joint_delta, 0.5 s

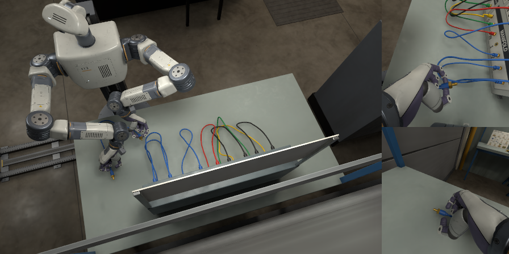R joints 102 6 -115 94 -109 100 0, 571 -48 38, 45 5 -89, 11 -99 0, 14, tips 17 26 106, 17 68 108, 6 43 74, -10 40 66, -22 39 60. L joints 110 27 -110 130 -106 95 53, 469 114 97, 75 -21 -63, 24 -80 54, 3, tips 17 -33 106, 23 -57 109, 6 -45 62, -11 -44 55, -22 -42 50. Torso joints 651. Base. Camera 983 193 1350, -37 13 -92, 28 96 2

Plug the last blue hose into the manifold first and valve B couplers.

R494499496500494496505501t500500500i500501499m500500501r500500500l500500500 L500500500500500500500497t502494496i498514491m500500501r501501500l500500500 B500500500
